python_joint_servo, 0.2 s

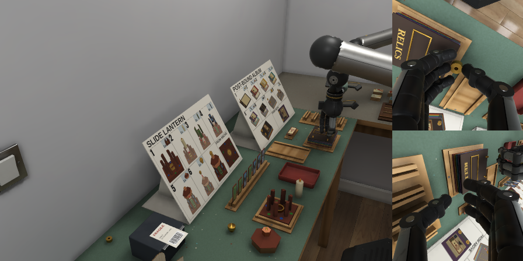R joints 86 73 -99 119 -45 23 51, 440 -178 101, 1 71 -71, 1 71 71, 17, tips 0 -18 145, 23 17 146, 0 17 147, -23 17 147. L joints 105 15 -108 117 -70 6 123, 411 23 87, 1 -1 -100, -37 93 -1, 15, tips 0 15 144, 23 -11 145, 0 -17 147, -23 -11 145. Torso joints 709. Base. Camera 213 1349 785, 47 -75 -47, -86 -51 -5
right.servo_j([1.496, 1.273, -1.731, 2.084, -0.789, 0.395, 0.891])
right.gripper.move(0.017)
right.move_thumb(0.000, -0.018, 0.145)
right.move_index(0.023, 0.017, 0.146)
right.move_middle(0.000, 0.017, 0.147)
right.move_ring(-0.023, 0.017, 0.147)
left.servo_j([1.841, 0.265, -1.888, 2.043, -1.226, 0.107, 2.142])
left.gripper.move(0.015)
left.move_thumb(0.000, 0.015, 0.144)
left.move_index(0.023, -0.011, 0.145)
left.move_middle(0.000, -0.017, 0.147)
left.move_ring(-0.023, -0.011, 0.145)
torso.move(0.709)
base.move(0.000, 0.000, 0.000)

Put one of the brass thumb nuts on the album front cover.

right.servo_j([1.495, 1.274, -1.731, 2.084, -0.788, 0.395, 0.890])
right.gripper.move(0.018)
right.move_middle(0.000, 0.018, 0.147)
right.move_ring(-0.023, 0.017, 0.146)
left.servo_j([1.843, 0.237, -1.907, 2.020, -1.204, 0.096, 2.573])
left.gripper.move(0.000)
left.move_thumb(0.000, 0.011, 0.143)
left.move_index(0.023, -0.010, 0.145)
left.move_middle(0.000, -0.010, 0.145)
